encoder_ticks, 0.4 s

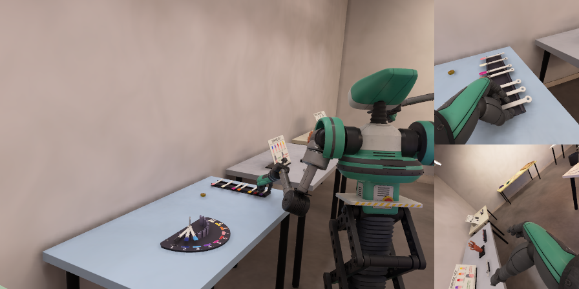R joints 10 137 33 141 -112 66 5, 478 -175 474, 85 40 -34, 38 -92 -12, 96, tips 15 -12 123, 21 106 124, 4 106 125, -13 107 122, -28 104 102. L joints -7 20 12 119 -3 -66 74, 472 393 26, 42 -17 -89, -45 -89 -5, 7, tips 15 -31 125, 15 -62 125, 7 -44 74, -10 -40 66, -21 -39 59. Torso joints 221. Base. Camera -1498 676 677, 98 0 -20, 0 -100 4
2164,3603,2423,3654,774,2796,2108,96,15,-12,123,21,106,124,4,106,125,-13,107,122,-28,104,102,1966,2274,2182,3404,2013,1299,2886,7,15,-31,125,15,-62,125,7,-44,74,-10,-40,66,-21,-39,59,221,0,0,2048

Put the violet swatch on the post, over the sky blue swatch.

2164,3603,2423,3654,774,2796,2108,96,15,-12,123,21,106,124,4,106,125,-13,107,122,-28,104,102,1965,2273,2181,3401,2011,1303,2887,0,14,-38,124,15,-59,125,7,-44,74,-10,-40,66,-21,-39,59,221,0,0,2048
